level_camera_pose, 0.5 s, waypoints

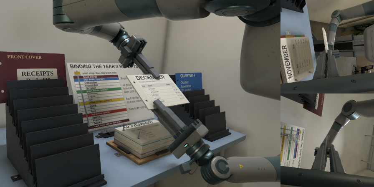R 69 196 737, -71 -56 42, 39 -82 -43, 14. L 67 124 877, 67 57 -48, 39 -82 -42, 4. Base. Camera 383, 2 21 98, 100 -10 0
R517549434429444542539418457014 L517531469567557452539418458004 B500500500

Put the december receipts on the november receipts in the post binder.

L517531469567556452539418458000
